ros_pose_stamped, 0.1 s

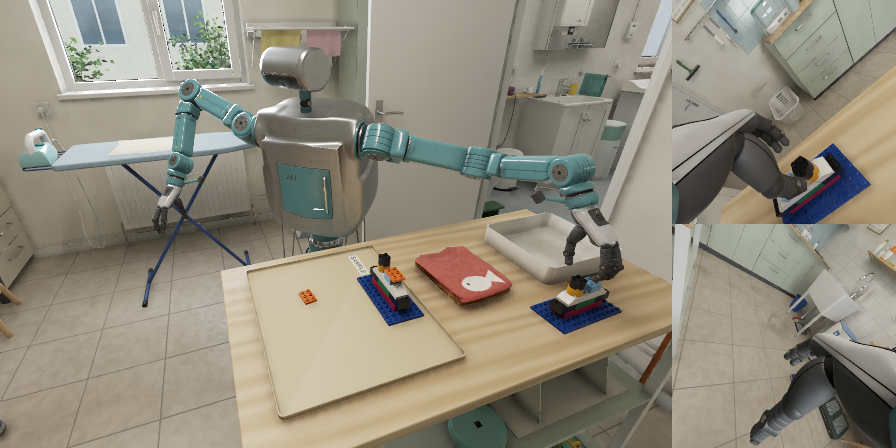R 322 -467 -4, 0 0 -100, 100 0 0, 96, tips 15 -12 123, 21 106 124, 4 106 125. L 315 796 137, 0 0 -100, -70 -72 -1, 52, tips 15 -13 124, 21 -80 125, 4 -80 125. Base. Camera 1133 554 604, -80 -36 -47, -40 92 -1
right_pose: {position: {x: 0.3217, y: -0.4670, z: -0.0041}, orientation: {x: 0.707, y: 0.708, z: 0.000, w: 0.000}}
right_gripper: {position: 0.0960}
right_thumb: {thumb_x: 0.0150, thumb_y: -0.0120, thumb_z: 0.1231}
right_index: {index_x: 0.0212, index_y: 0.1056, index_z: 0.1243}
right_middle: {middle_x: 0.0040, middle_y: 0.1063, middle_z: 0.1253}
left_pose: {position: {x: 0.3146, y: 0.7964, z: 0.1366}, orientation: {x: -0.927, y: 0.375, z: -0.001, w: 0.003}}
left_gripper: {position: 0.0520}
left_thumb: {thumb_x: 0.0153, thumb_y: -0.0130, thumb_z: 0.1243}
left_index: {index_x: 0.0213, index_y: -0.0800, index_z: 0.1252}
left_middle: {middle_x: 0.0037, middle_y: -0.0800, middle_z: 0.1249}
base: {forward: 0.0000, left: 0.0000, turn_left: 0.000}

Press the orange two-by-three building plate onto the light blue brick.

right_pose: {position: {x: 0.3217, y: -0.4670, z: -0.0042}, orientation: {x: 0.707, y: 0.708, z: 0.000, w: 0.000}}
left_pose: {position: {x: 0.3151, y: 0.7964, z: 0.1449}, orientation: {x: -0.928, y: 0.372, z: -0.002, w: 0.000}}
left_gripper: {position: 0.0525}
left_thumb: {thumb_x: 0.0150, thumb_y: -0.0124, thumb_z: 0.1239}
left_index: {index_x: 0.0213, index_y: -0.0803, index_z: 0.1252}
left_middle: {middle_x: 0.0038, middle_y: -0.0801, middle_z: 0.1249}
